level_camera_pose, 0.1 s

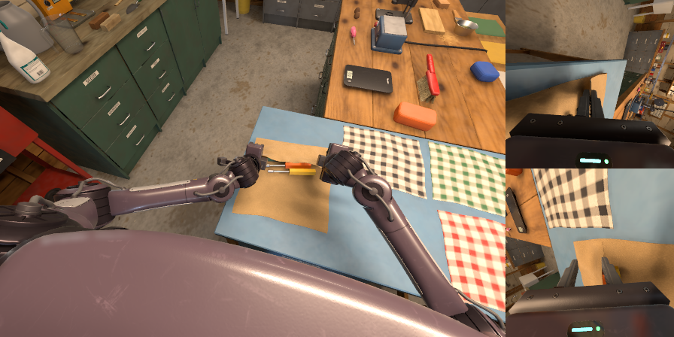R 249 574 374, 18 78 60, -23 63 -74, 44. L 21 612 431, 22 63 75, 17 -78 60, 2. Base. Camera 1518, 0 86 52, 100 0 0
R562643344518578560477563426044 L505653358522563575517422560002 B500500500

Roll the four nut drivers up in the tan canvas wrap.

R563643344516581556477559422044 L505654357522564574518423562000
